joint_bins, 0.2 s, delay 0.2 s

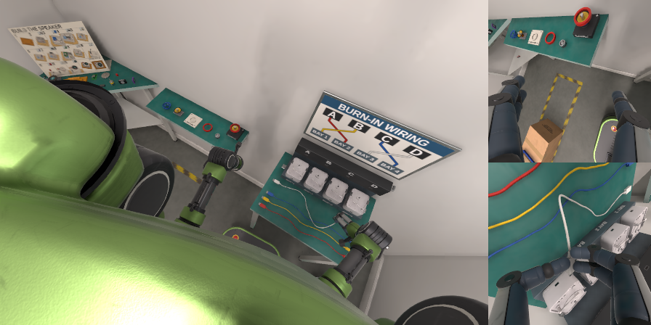R joints 24 -15 98 -5 -74 -82, 403 -286 88, 41 44 -80, 32 75 58, 1, tips 0 -8 125, 12 9 130, -12 11 131. L joints 4 -22 117 11 -71 81, 416 290 181, 37 51 -77, 19 -86 -48, 126, tips 0 75 145, 12 -74 147, -12 -74 147. Torso joints 814. Base. Camera 86 28 998, 38 20 -90, 46 -89 0

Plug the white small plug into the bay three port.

127 145 103 141 124 101 0 128 128 128 128 128 128 128 128 128 128 128 128 128 128 128 255 128 128 128 128 128 128 128 128 128 128 128 128 128
